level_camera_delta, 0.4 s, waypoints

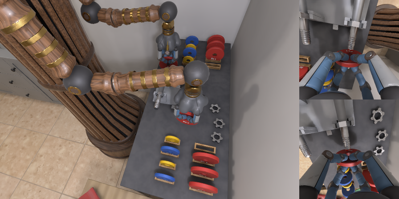R 112 699 360, 1 100 0, 36 0 -93, 16, tips 0 -19 176, 17 -4 175, -3 17 175, -17 4 175. L 44 698 725, 0 100 -1, -77 0 -63, 16, tips 0 19 176, 18 4 175, -3 -17 175, -18 -3 175. Base. Camera 1621, -8 84 54, 100 9 0

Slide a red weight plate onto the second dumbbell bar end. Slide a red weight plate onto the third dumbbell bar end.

R502501504500500500485t499516490i483516489m510482488r518482488 L497503493500500500485t499485490i483485489m508519488r519517487 B500500500
